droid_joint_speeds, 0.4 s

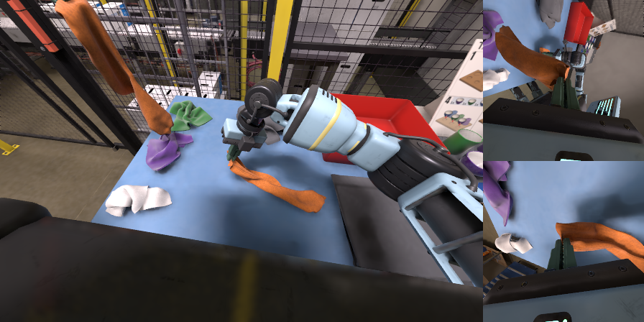R joints 100 8 -75 84 -94 81 -127, 481 85 101, -13 37 -92, 29 -87 -39, 3. L joints 120 52 -44 57 126 -114 33, 527 374 439, 0 -83 -56, 0 -56 83, 3. Torso joints 405. Base. Head 8 54. Camera 186 11 500, 57 9 -81, 15 -99 0

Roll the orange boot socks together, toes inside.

[-0.06, -0.25, -0.14, -0.16, -0.12, -0.07, -0.04, 1.00, 0.00, 0.00, 0.00, 0.00, 0.00, 0.00, 0.00, 1.00, 0.000, 0.000, 0.000, 0.000, 0.00, 0.00]
